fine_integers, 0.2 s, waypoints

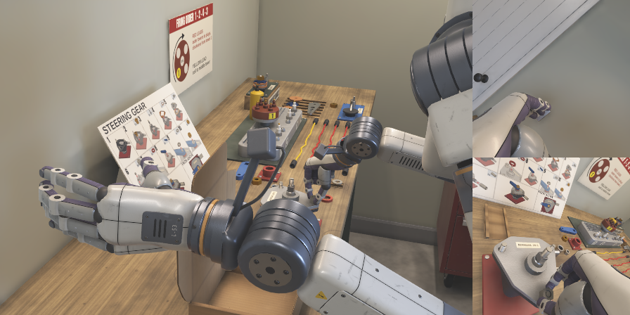R 426 -260 108, 7 2 -100, 88 -46 6, 5, tips 20 33 124, 16 61 126, 6 45 62, -10 43 56, -22 42 51. L 400 468 458, 91 -40 3, -40 -91 -9, 96, tips 15 12 123, 21 -106 124, 4 -106 125, -13 -107 122, -28 -104 102. Base. Camera -19 886 725, 46 -79 -39, -86 -51 2
42602,-26028,10752,26673,16149,1138,535,1991,3284,12378,1588,6099,12553,637,4540,6229,-1007,4305,5565,-2196,4199,5100,39982,46752,45757,19767,-5081,20719,9600,1503,1195,12310,2111,-10564,12424,395,-10617,12530,-1256,-10692,12153,-2815,-10437,10222,0,0,0

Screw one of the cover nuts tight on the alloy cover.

42740,-25967,11052,24049,19628,1110,584,2191,3084,12378,1488,6299,12553,637,4437,6331,-1015,4198,5565,-2195,4097,5098,39961,46665,45794,19760,-5093,20726,9600,1502,1195,12309,2112,-10563,12425,395,-10617,12531,-1257,-10692,12153,-2815,-10437,10222,-18,4,2
